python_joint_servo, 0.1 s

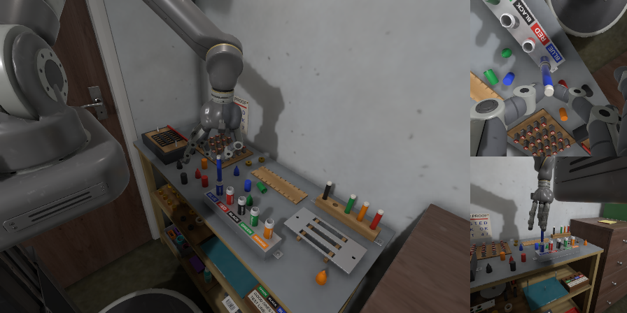R joints -59 53 -65 131 -92 -63 3, 443 34 199, -5 5 -100, -74 66 7, 7, tips 0 -16 175, 30 95 176, 0 14 177, -30 95 176. Torso joints 912. Base. Camera 80 -430 584, 57 61 -55, 74 -67 2
arm.servo_j([-1.033, 0.920, -1.142, 2.281, -1.610, -1.099, 0.053])
arm.gripper.move(0.007)
arm.move_thumb(0.000, -0.016, 0.175)
arm.move_index(0.030, 0.095, 0.176)
arm.move_middle(0.000, 0.014, 0.177)
arm.move_ring(-0.030, 0.095, 0.176)
torso.move(0.912)
base.move(0.000, 0.000, 0.000)

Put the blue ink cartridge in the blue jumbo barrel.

arm.servo_j([-1.008, 0.944, -1.102, 2.275, -1.578, -1.079, 0.025])
arm.gripper.move(0.000)
arm.move_thumb(0.000, 0.014, 0.158)
arm.move_middle(0.000, -0.031, 0.148)
